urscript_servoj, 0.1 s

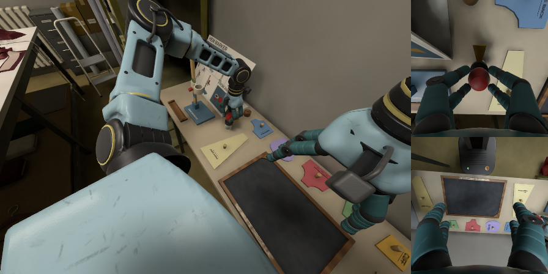R joints 120 14 -78 107 124 -98 8, 284 24 340, 0 0 -100, 0 100 0, 112, tips 19 -66 131, 19 66 131, -19 66 131, -19 -66 131. L joints -46 125 22 97 113 -59 107, 472 385 87, 1 0 -100, -6 -100 0, 30, tips 19 22 131, 19 -24 131, -19 -23 131, -19 24 131. Torso joints 670. Base. Camera 96 62 561, 34 49 -80, 82 -58 0
servoj([2.1023, 0.2456, -1.3630, 1.8648, 2.1678, -1.7148, 0.1475]) # right
rq_move(0) # right
set_thumb([0.019, -0.066, 0.131]) # right
set_index([0.019, 0.066, 0.131]) # right
set_middle([-0.019, 0.066, 0.131]) # right
set_ring([-0.019, -0.066, 0.131]) # right
servoj([-0.8085, 2.1844, 0.3766, 1.6892, 1.9708, -1.0297, 1.8756]) # left
rq_move(187) # left
set_thumb([0.019, 0.022, 0.131]) # left
set_index([0.019, -0.024, 0.131]) # left
set_middle([-0.019, -0.023, 0.131]) # left
set_ring([-0.019, 0.024, 0.131]) # left
set_torso([0.670])
set_base([0.000, 0.000, 0.0000])

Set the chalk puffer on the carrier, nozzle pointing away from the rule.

servoj([-0.8098, 2.1851, 0.3776, 1.6873, 1.9715, -1.0294, 1.8750]) # left
rq_move(207) # left
set_thumb([0.019, 0.017, 0.131]) # left
set_index([0.019, -0.019, 0.131]) # left
set_middle([-0.019, -0.018, 0.131]) # left
set_ring([-0.019, 0.019, 0.131]) # left
set_base([0.000, 0.000, 0.0001])
